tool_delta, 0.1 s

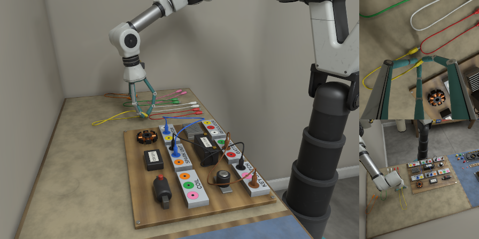R -142 454 970, 14 99 4, 72 -8 -69, 14, tips 0 -11 200, 15 7 198, -10 6 200. Base. Camera 474, 0 44 90, 100 0 0

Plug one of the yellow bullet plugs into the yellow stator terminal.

R500499491500500500499t500499499i498500500m500498499 B500500500
